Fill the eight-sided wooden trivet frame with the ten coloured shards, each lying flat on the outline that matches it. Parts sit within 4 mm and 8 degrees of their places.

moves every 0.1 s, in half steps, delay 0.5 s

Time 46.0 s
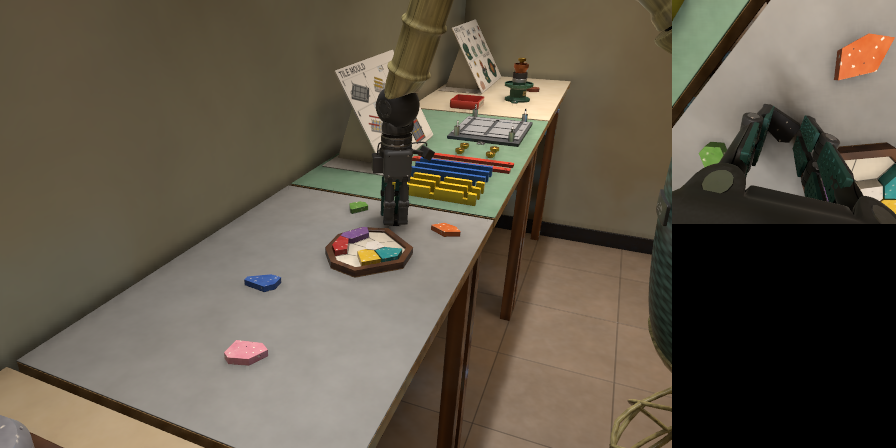C525 R529624532501600499503499400038e564455500

R497478495498470499500
R495470490500452500500
R493468483500438500500
R488468477500430500500
R486472472500426500500e531482516
R485478468500424500500e529486520
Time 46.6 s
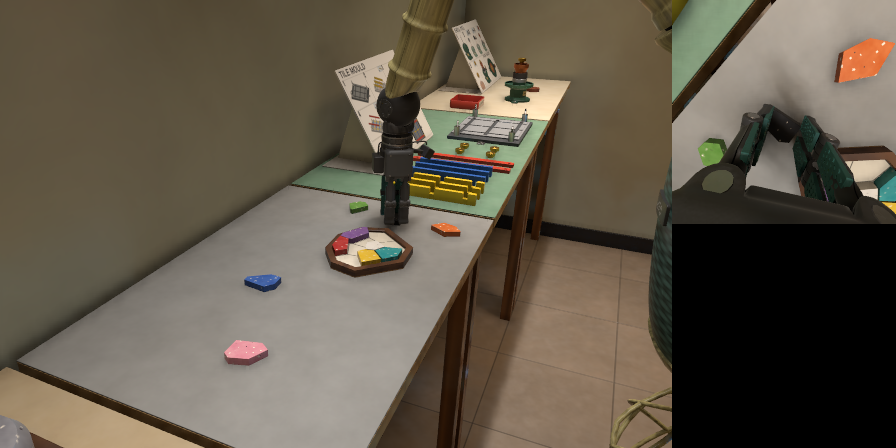C525 R529623532501600500509499400038e565454500

R484482465498424499500e524490518
R482486465498424499500
R480488462500424500500
R480492462500424500500
R481494460498426499500
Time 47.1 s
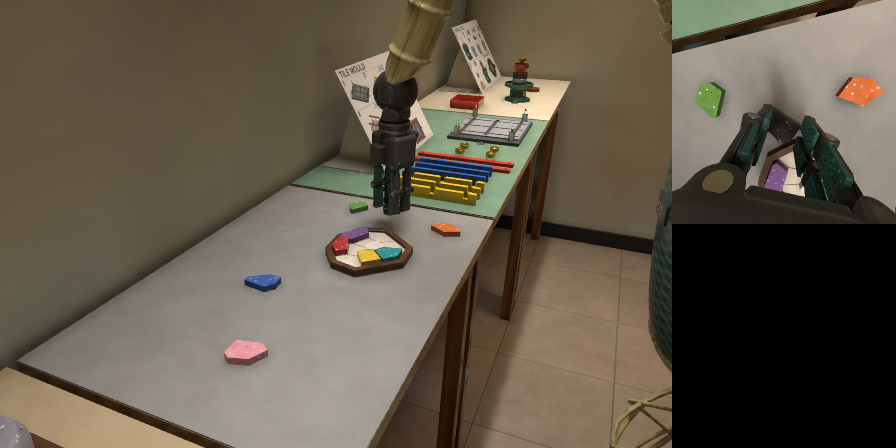C525 R526615527501600500563499423038e572448501

R481498460497426501500e511508531
R482502463499424502500e509512532
R482506463500424500500e501516530
R482512463500426500500e495522530
R483516467497428501500
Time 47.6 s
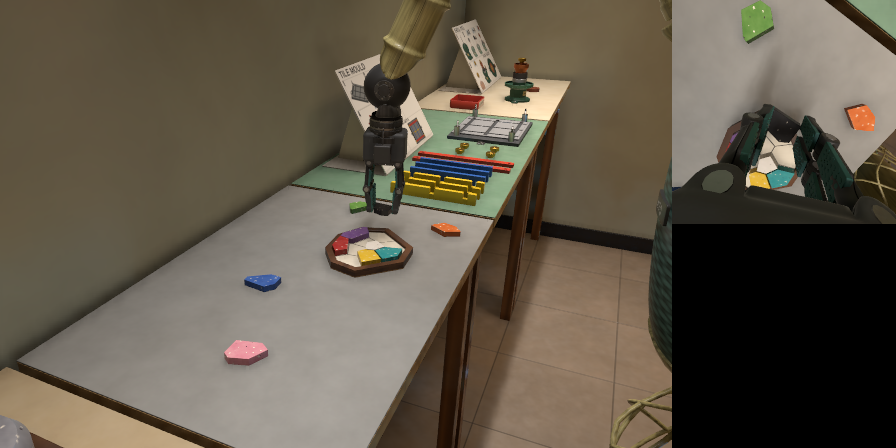C525 R522611517501600500599499485038e577446505

R487520475497438501500
R492520485500450500500
R497516491500468500500
R499510496500484500500
R500504500
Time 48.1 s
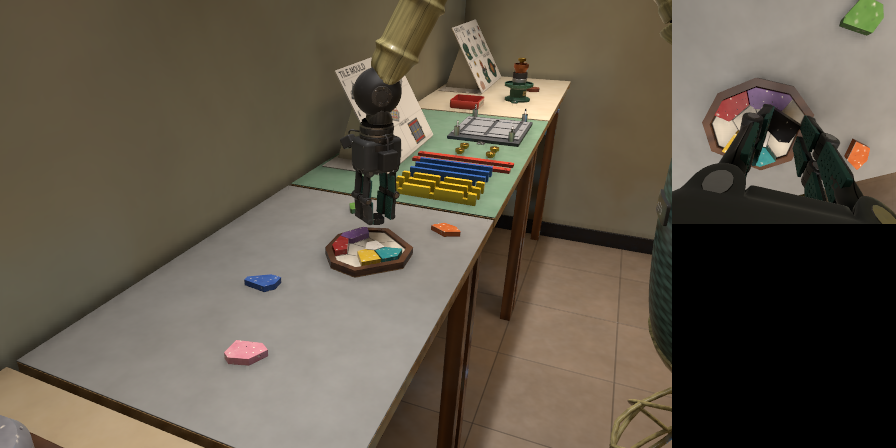C525 R516612507501600500584499555038e577450512

hold
hold
hold
R500500500
R501502503502502501500
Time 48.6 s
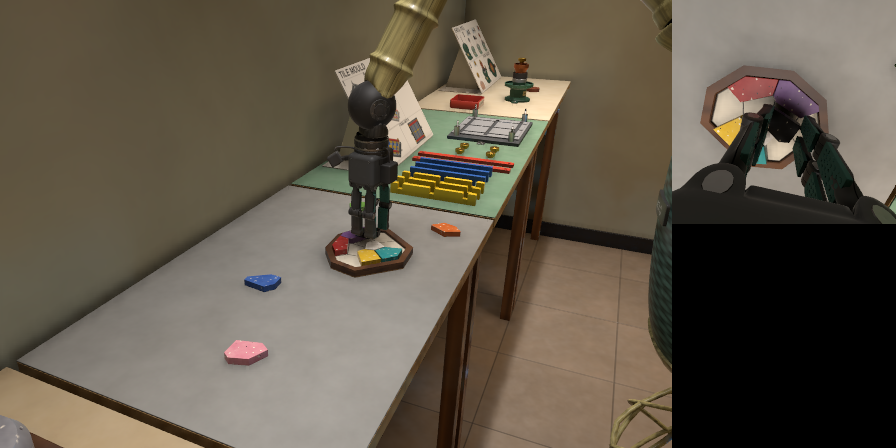C525 R515617503501600499555500584038e575456518

R501504503
R500504500
R500504500
R500506500
R498508499
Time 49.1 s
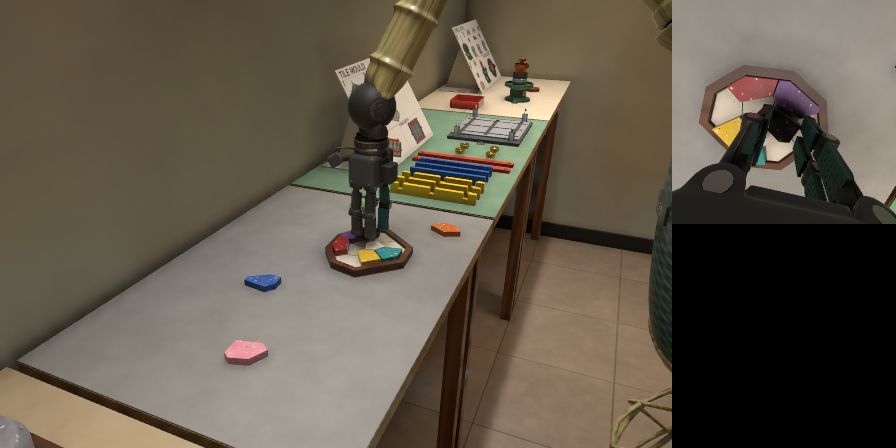C525 R514617503501600499555500583038e575456517

R496508499
R496506499
R497502497
R497500497
hold
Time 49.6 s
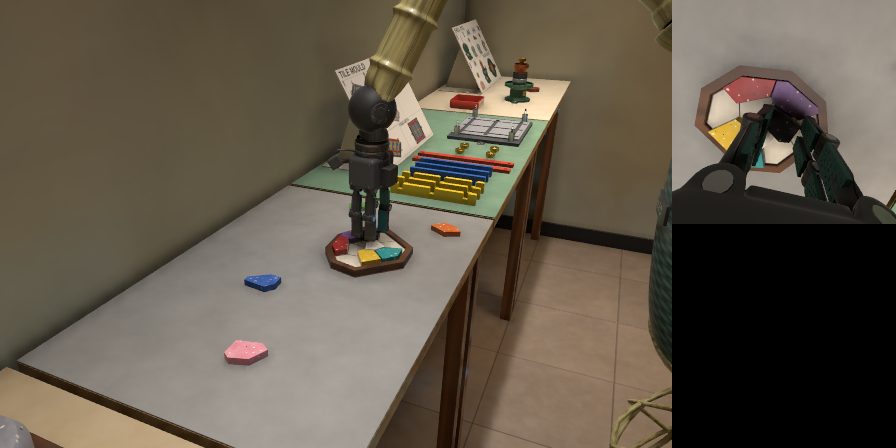C525 R515619504501600500556500583038e574456516

hold
hold
R500498500500500500510
R501498498500500500508
R501500498
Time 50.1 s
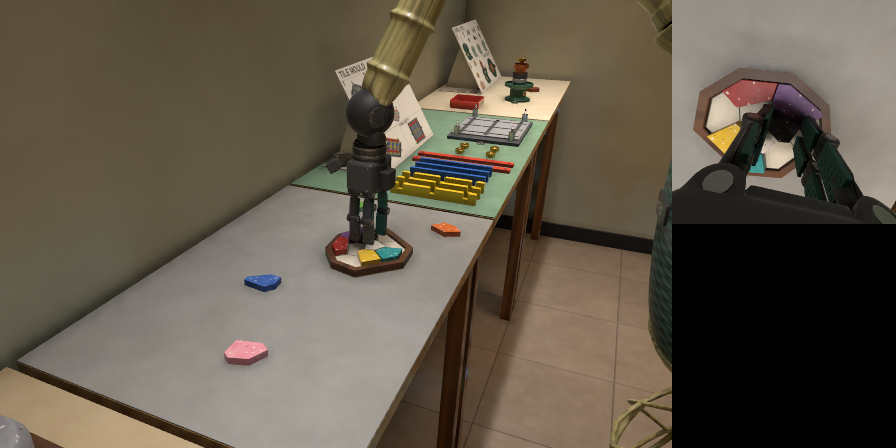C525 R513620503501600500556500583038e572457516

hold
R500494500
R500484500
R499476497
R492472493
R475472480500500500517e506494495
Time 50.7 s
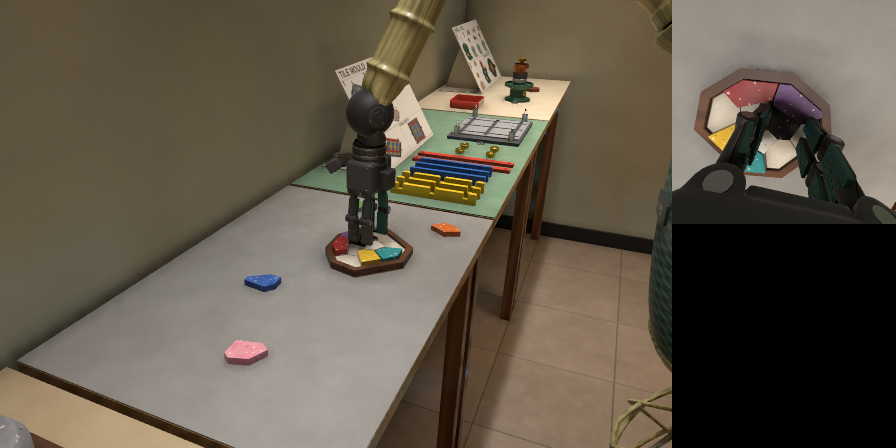C525 R513620503501600500556500583046e572457516

R449472461500498500500e490500486
R424476447e469508471
R410484434500498500500e453518462
R405494430500498500500e444528459
R403500430500498500500e440534458
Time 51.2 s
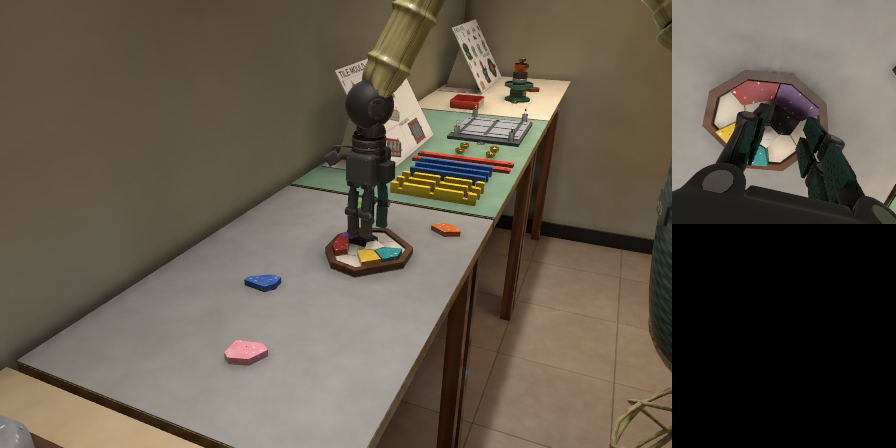C525 R513616503501600500556500583046e575455516

R403508430499496502500e438540457
R405516430e437546455
R415524436499498502500e442550459
R430530449
R452528466499498502500
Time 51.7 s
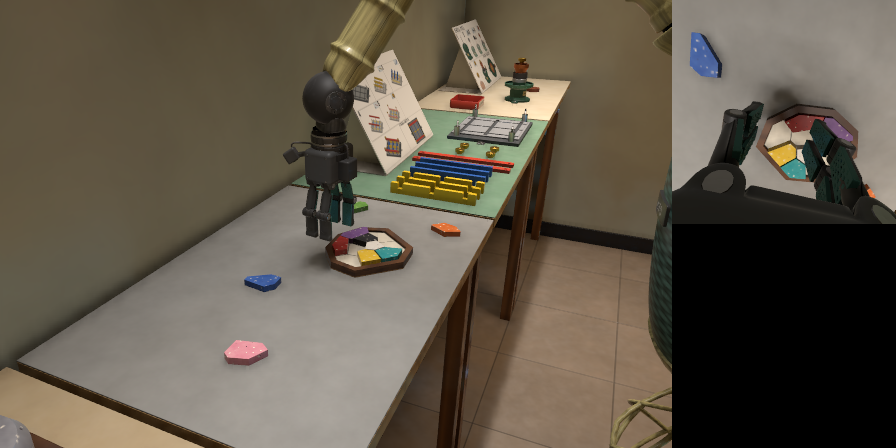C525 R493610488501600500554499584063e566458508

R476524484
R493516496
R498506499
hold
hold
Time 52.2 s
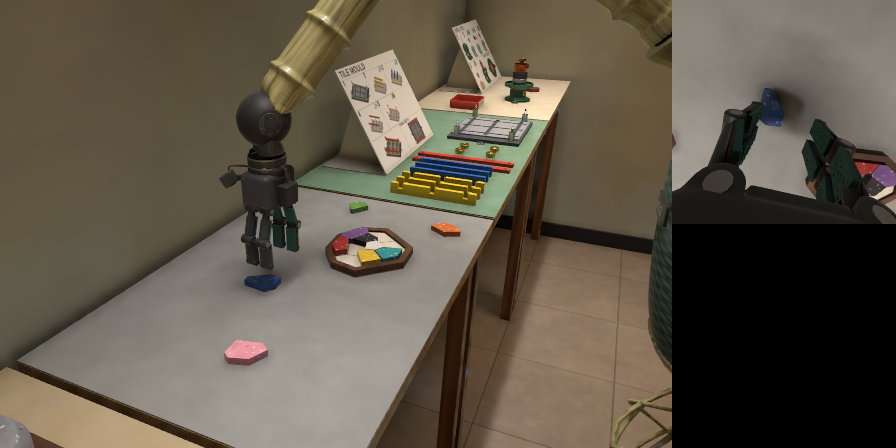C525 R469615470501600500553499585063e549471496

hold
R502508501500498500500
R501516498500498500492
R501520498
R501520498500498500487
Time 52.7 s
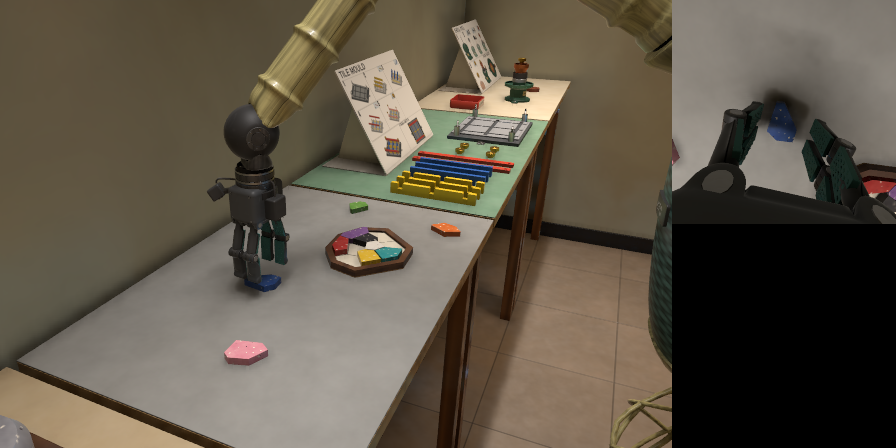C525 R465619467501600500552500585063e546475494

R500512500
R500506500500500500487
hold
hold
hold
R500500500
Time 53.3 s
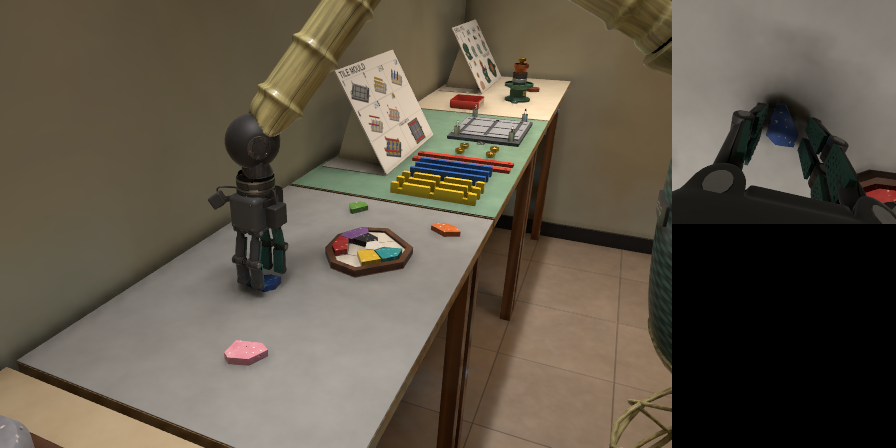C525 R466623467501600499551500586050e544477494

R502494501500494500500
R504486501500484500500
R510472503500468500500e518488529
R519464506500452500500e528484544
R529464513500436500500e535484555
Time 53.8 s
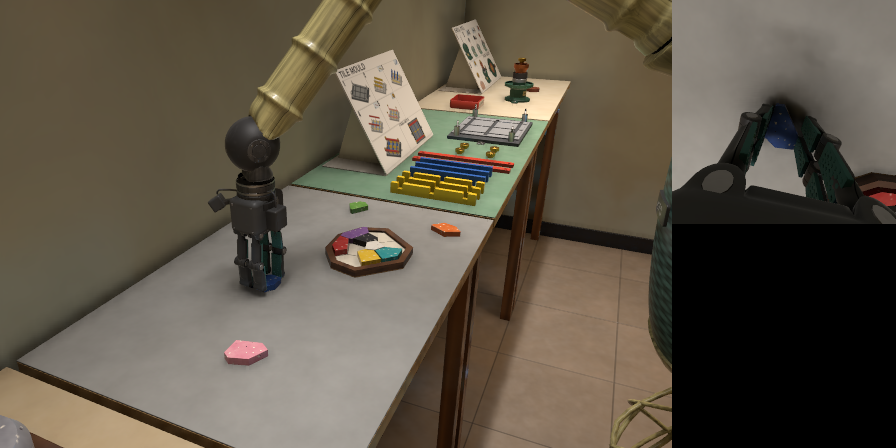C525 R466624467501600500551500586041e544477494

R539468516500426500500e539488563
R545474518500424500500e542490568
R548478519501422498500e542496568
R550484520501422498500e542502568
R552490523501424498500
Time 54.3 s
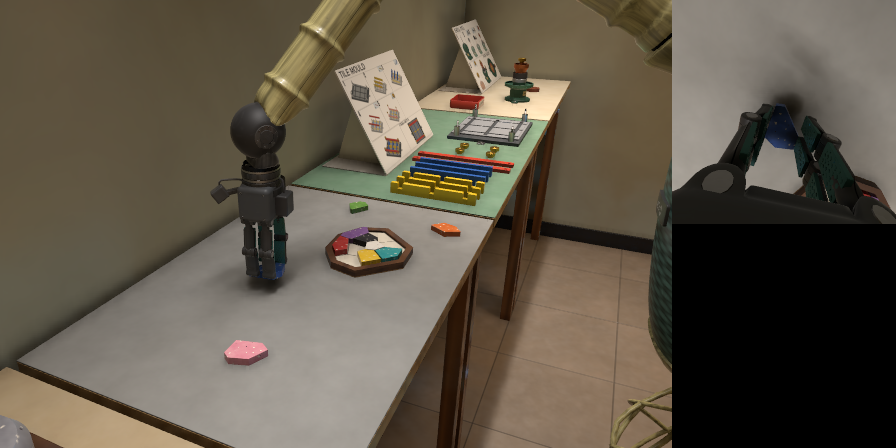C525 R470617469500600500516500599041e550474503

R552492523498424499500
R552494521500422500500
R552500521501422498500e540516561
R550504520501422498500e539522563
R550510522501422498500e538522558
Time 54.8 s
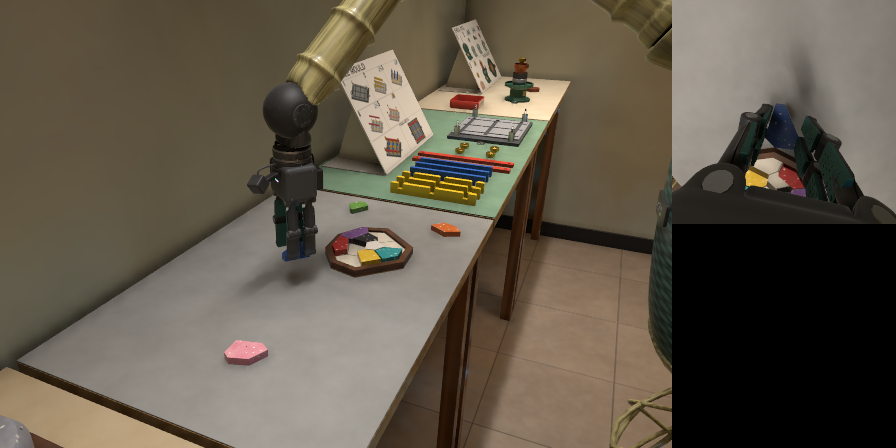C525 R481611474500600500451500587041e559473517

R550514522500424500500e534522551
R539518516500436500500e525524541
R526522510501450498500
R513520504501468498500
R504512501500484500500
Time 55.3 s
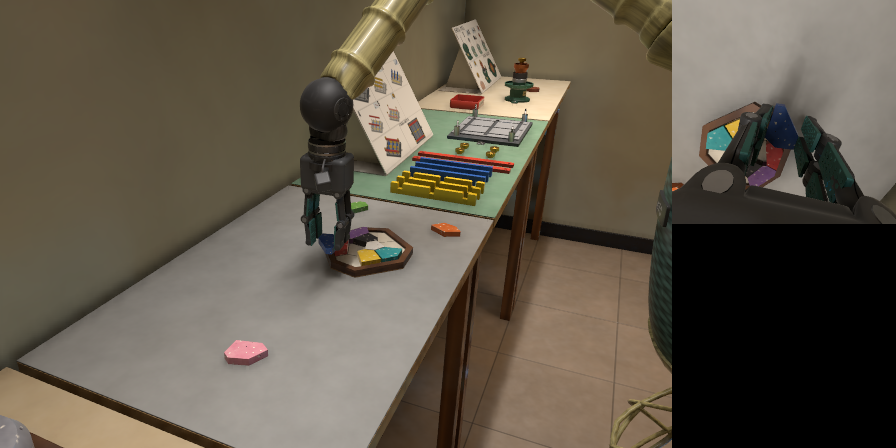C525 R496611481500600500405500531041e570476534

R502504501500494500500
R500500500500498500500
hold
R501500498
R501500498
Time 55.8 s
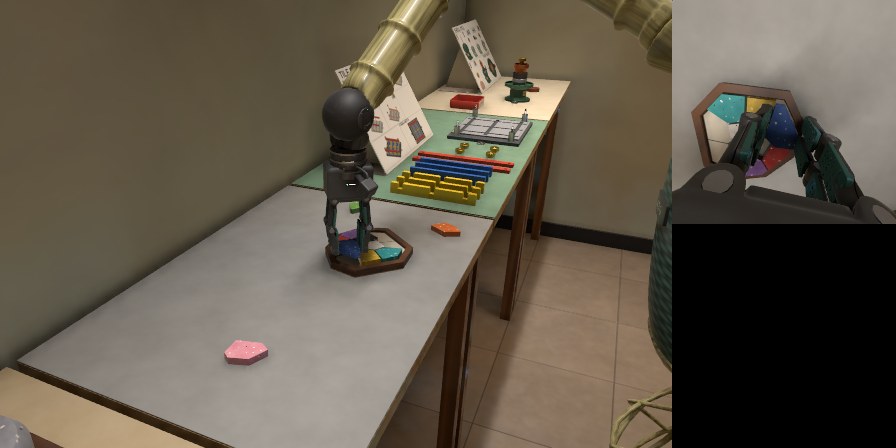C525 R503616484500600500401500483041e576482543

R501502498
R501506498
R500506500
R500504500
R501504498
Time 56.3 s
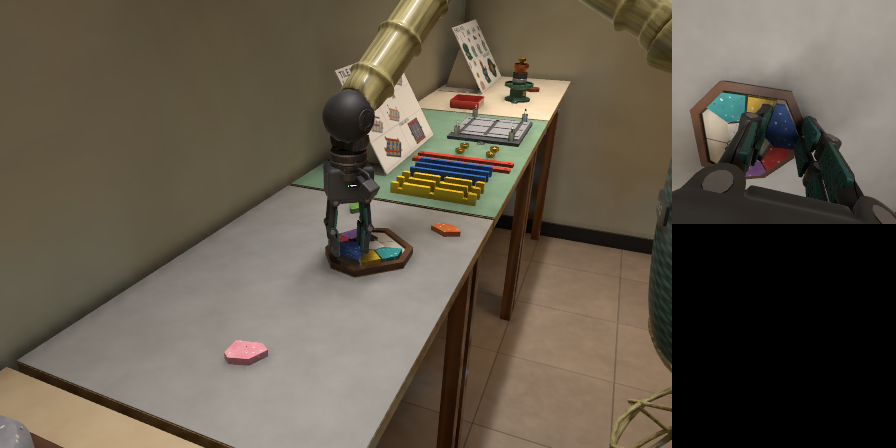C525 R503617484500600500402500482041e576482544

R501506498
R498508499
R500508500
R500504500
R501502498
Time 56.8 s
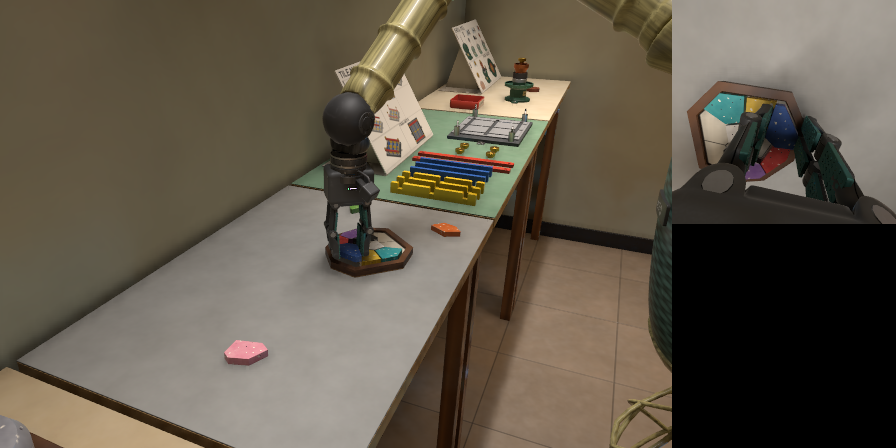C525 R503618484500600500402500482041e575483543

hold
hold
hold
R500498500500500500510
R500498500500500500508
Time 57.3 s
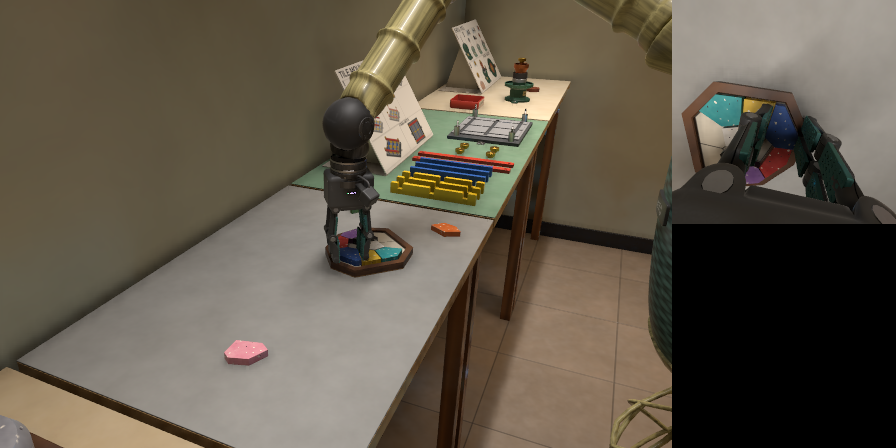C525 R503620484500600500402500482041e574483543

hold
hold
R500494500
R500484500
R499476502e513494506
R502476507e518494510
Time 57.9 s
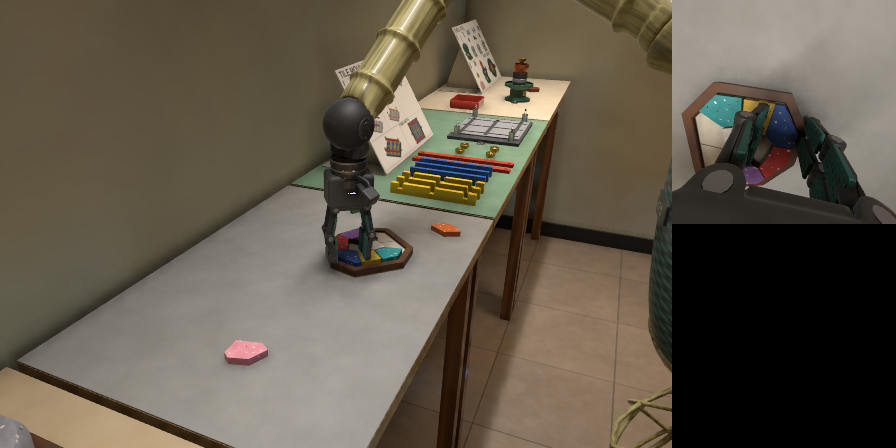C525 R503620484500600500402500482049e574483543

R504476528500502500516e529494520
R507474559500504500500e548496534
R509476585500506500500e561502546
R513484600500506500500e566508550
R513492607500506500500e566514550
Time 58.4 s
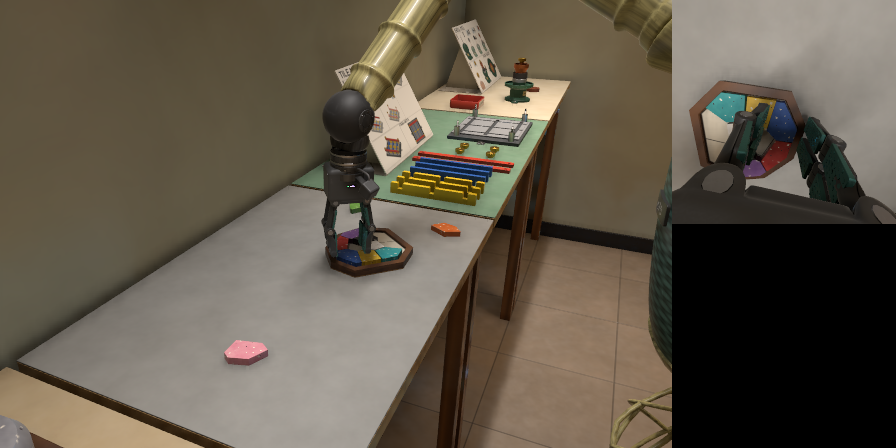C525 R503616485500600500402500482049e576482544

R512498609500506500500e563518547
R512502609500506500500e558522541
R514506609501508498500e553524538
R512512609501508498500e548526534
R512518609500506500500e543526530
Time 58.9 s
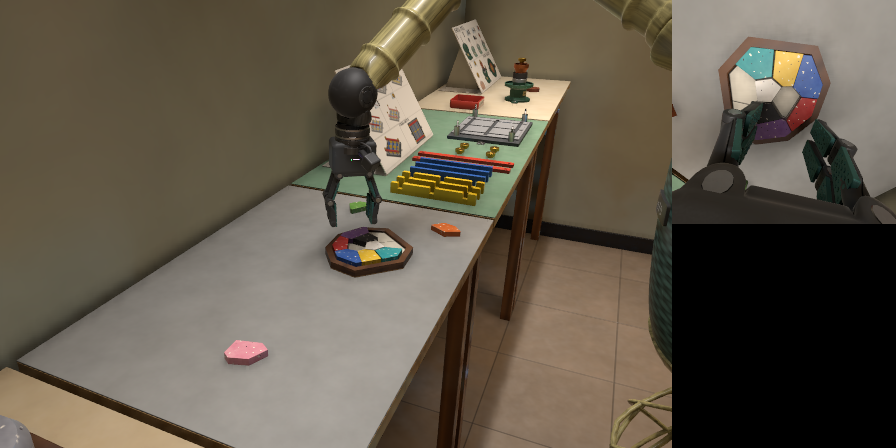C525 R506611505500600500401500486065e589482554

R510524595502506501500e533530527
R509526578502506501500
R505526552
R502522526
R500514508
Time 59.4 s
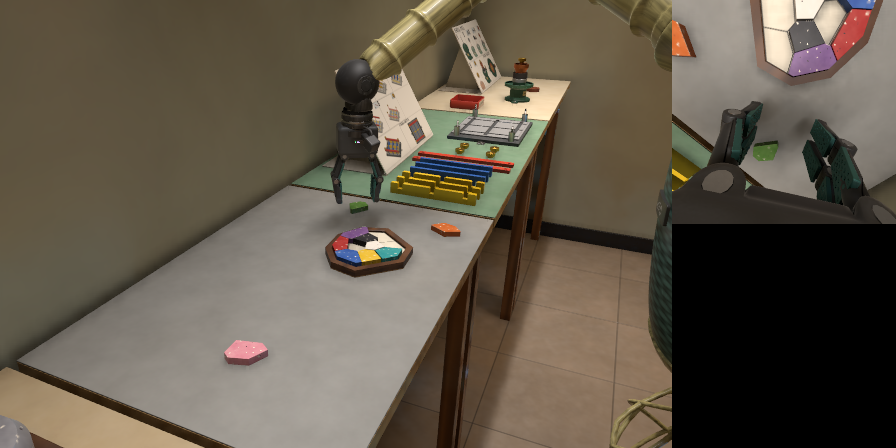C525 R509613539501600498400500493065e608490567

hold
hold
hold
hold
hold
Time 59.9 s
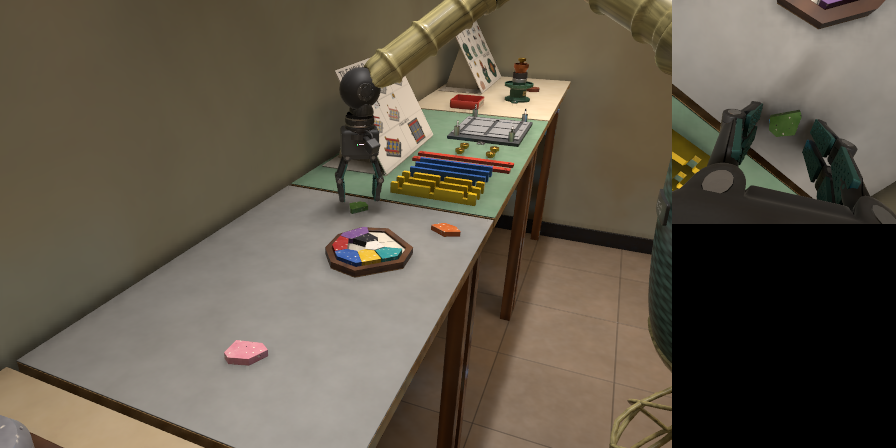C525 R511619552500600499400500496065e611495570

R501498496
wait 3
R499506502
R500514506503502499492
R501518504
R500516500502500501492
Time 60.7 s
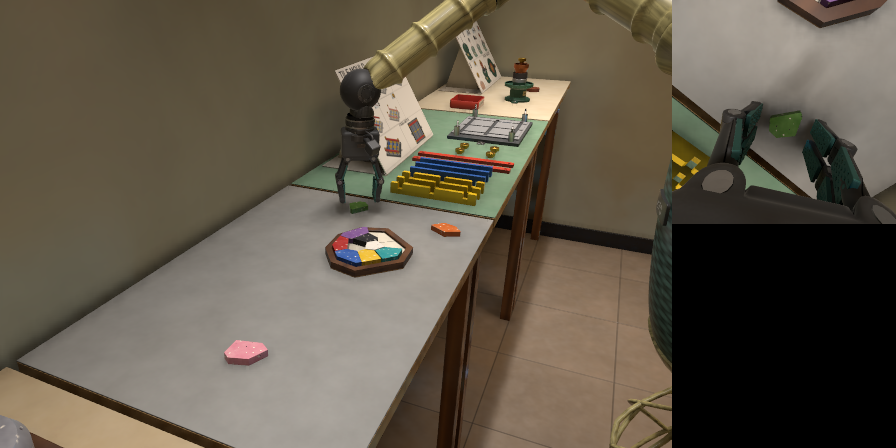C525 R511619552500600499400500496065e611495570

R500508500
R500502500500500500487
hold
hold
hold
hold
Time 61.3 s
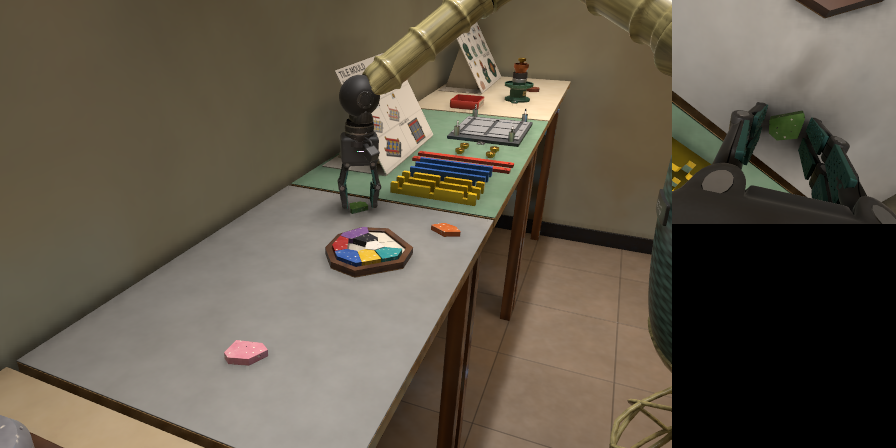C525 R511623552501600500400501496051e609496570

R499492497500506500500
R500482494500514500500
R498470479500530500500e504480493
R497462461500548500500e498472487
R496462446500562500500
R495466436500570500500
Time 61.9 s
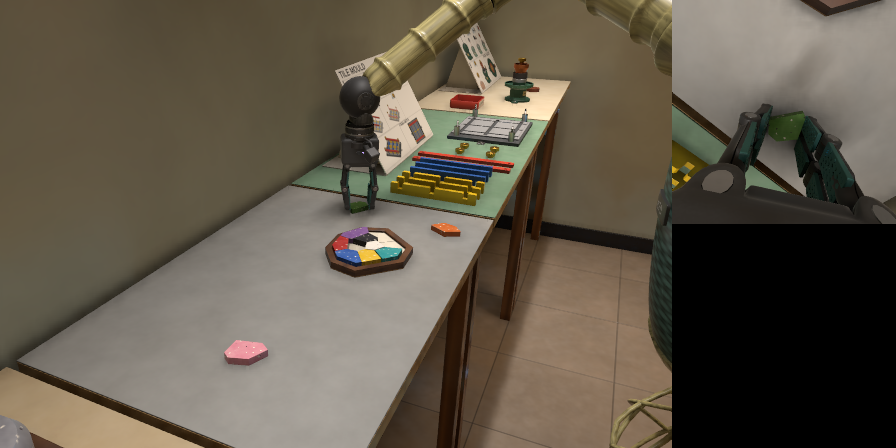C525 R511623552501600500400501497042e608496570

R497474430500572500500
R496480427500574500500e466452460
R496486427498576499500e463456457
R497490428498576499500e457454449
R496492427500574500500e455452442
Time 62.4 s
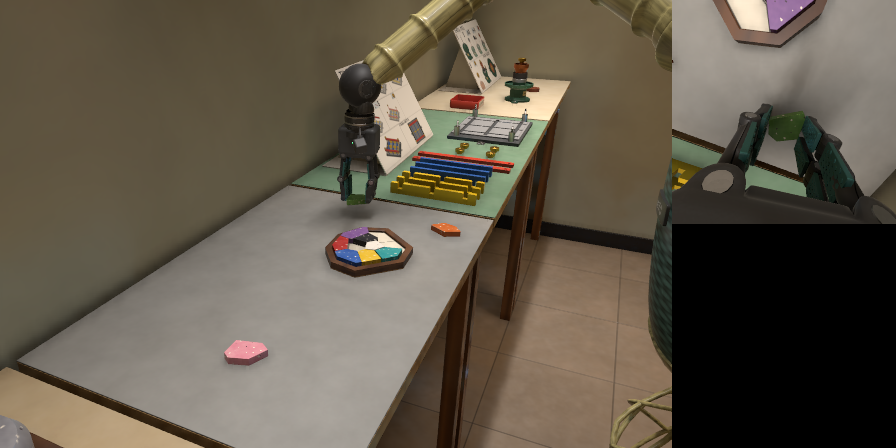C525 R510615543500600500407500538042e608489567

R496494425500574500500e453454437
R496498425498576499500e450456432
R494500427500576500500e448456425
R496506427500574500500e445460420
R497512430499572502500e445464416
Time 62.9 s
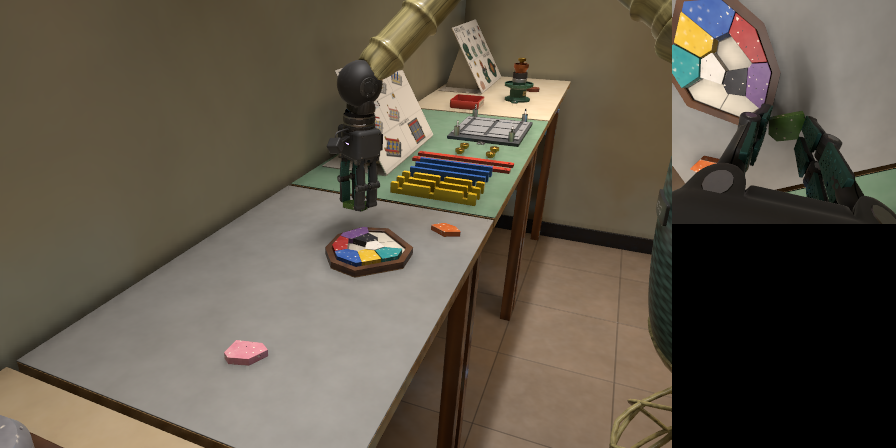C525 R509611521500600501461499592042e595473550

R495516442499562502500
R499520458498550499500
R499520477498532499500
R500514492500516500500
R501506498
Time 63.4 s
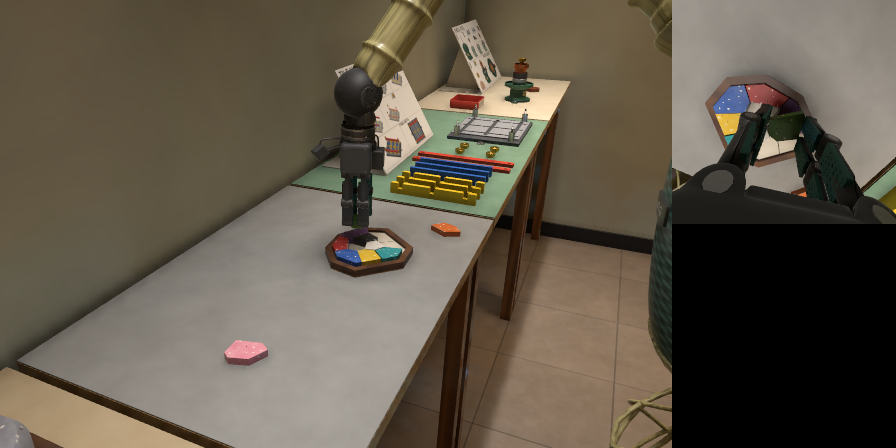C525 R508612503500600501524499597042e583463534

hold
hold
R500500500
hold
R500500500
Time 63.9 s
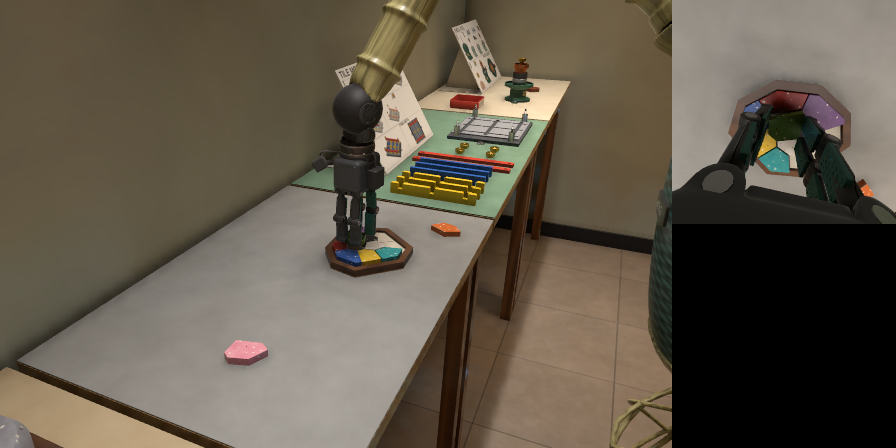C525 R507616495500600500555499583042e573459519

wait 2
R500502500
R501504498500502500500
R501506498
R501506498
R500506500
R500508500
R500508500
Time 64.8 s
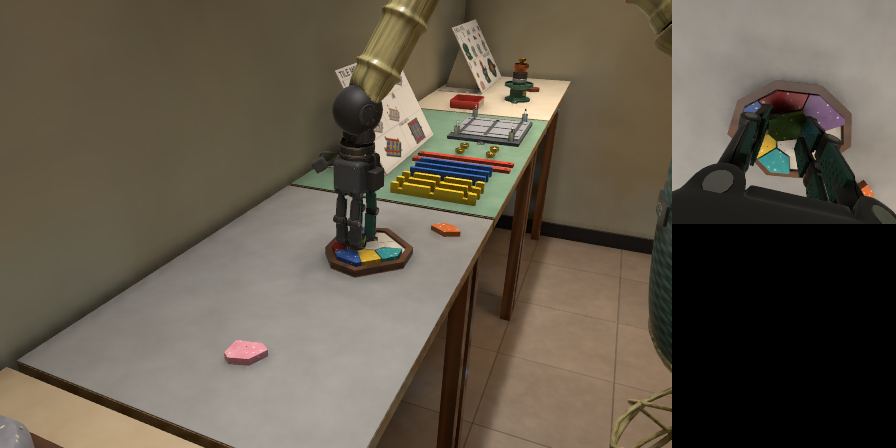C525 R507617495500600500556499583042e572459518

R500506500
R501504498
R501504498
hold
hold
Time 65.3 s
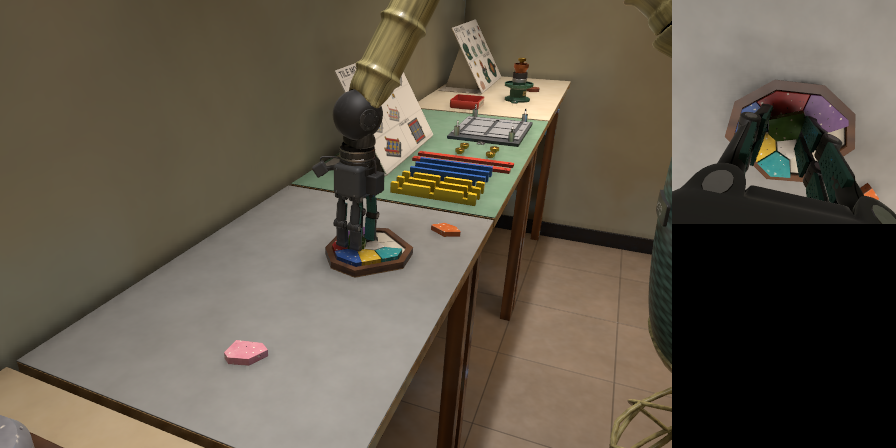C525 R508619495500600500556499583042e570461518

hold
hold
hold
hold
hold
hold
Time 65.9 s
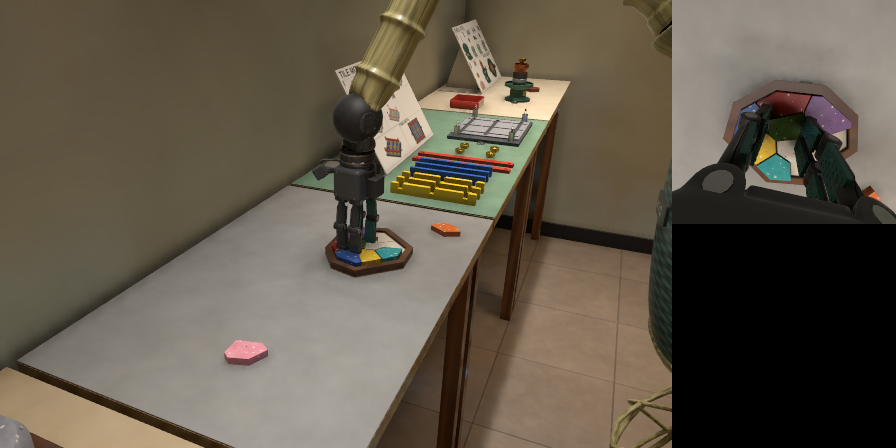C525 R508620495500600500556499583042e570461518

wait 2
R500500500500502500500
R500500500500502500510
R498500499500500500508
hold
R501500498
R501496498
R501488498
R502480501
R506474502500498500500
R513472506500494500518
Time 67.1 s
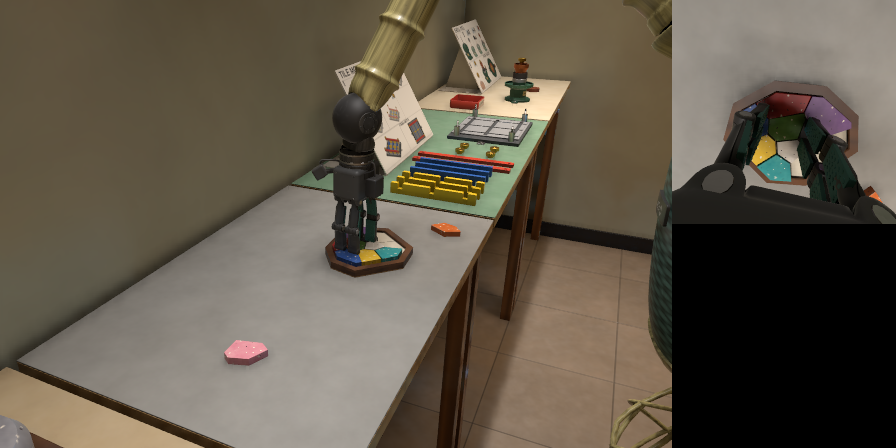C525 R507620495500600500556500583050e570461518

R538472518498486499500
R566472531498478499500
R587480542500472500500e580480552
R596490547500468500500
R598498548500466500500
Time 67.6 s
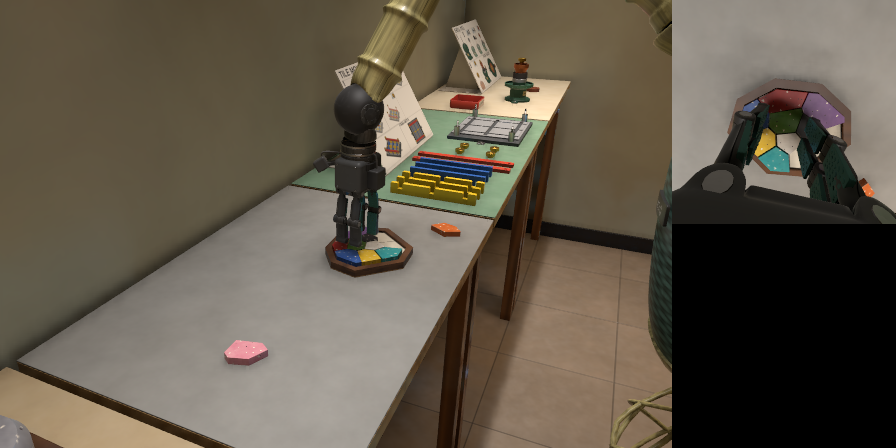C525 R508616495500600500555499584050e572459518

R600506548501466498500
R600514548499466497500e577504556
R594522546499466497500e572512556
R580528540500472500500e551512539
R560532529503478499500e526512523
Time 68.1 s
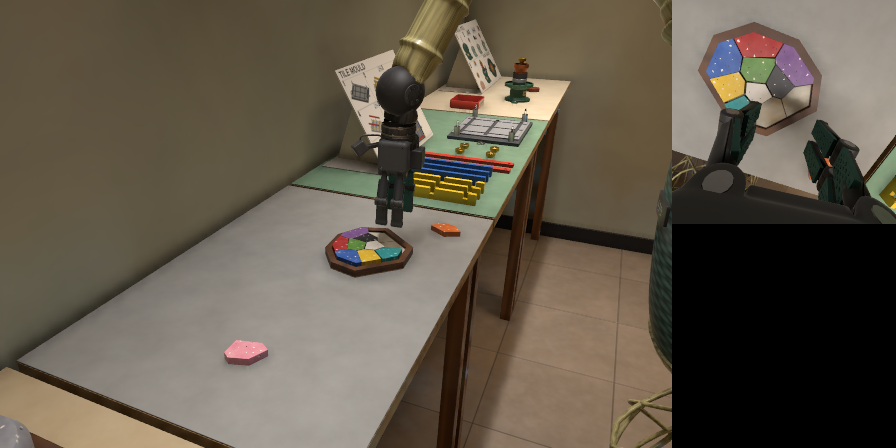C525 R532611507500600500530501595068e595453532

R535526515503486499500e503510511
R515520505501492498500e491506503
R503510503
hold
hold
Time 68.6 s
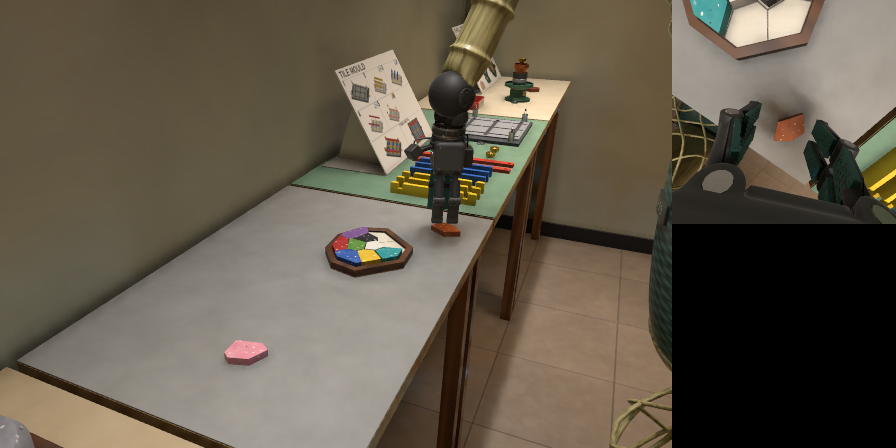C525 R555617519500600499502501600068e612455544

hold
R501500498
hold
R503506503502500501500
R505514506504500501491
